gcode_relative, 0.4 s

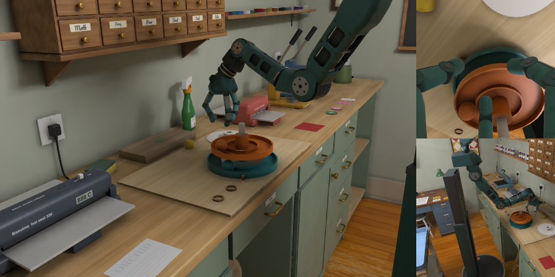R 572 54 135, -1 0 -100, -84 -54 0, 61, tips 0 -39 152, 33 19 152, -34 19 152. Base. Camera -377 886 502, 74 -59 -33, -63 -77 -4

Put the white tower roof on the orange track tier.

G91 G1 X60.1 Y-66.3 Z-0.3 A-0.3 B-0.2 C-8.3 S60.9
